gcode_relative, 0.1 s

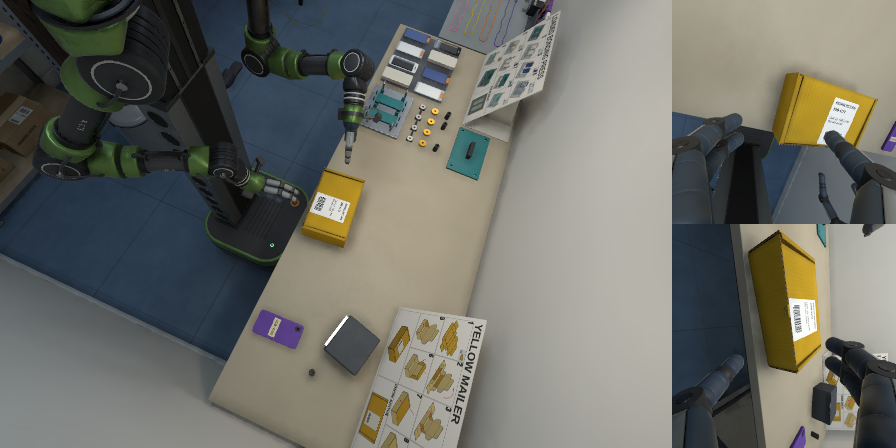R 284 -141 959, 81 21 -56, 57 1 82, 90, tips 0 -54 146, 12 53 147, -12 53 147. L 403 76 1021, 14 -27 -95, 26 -92 30, 89, tips 0 54 146, 12 -53 147, -12 -52 147. Base. Camera 538 -509 1887, -8 36 -93, 92 39 8

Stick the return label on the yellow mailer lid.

T1 G91 G1 X-0.4 Y-2.7 Z2.2 A0.0 B0.0 C0.0 S90.3
T2 G91 G1 X-1.4 Y7.7 Z2.3 A0.5 B-0.3 C0.5 S89.7
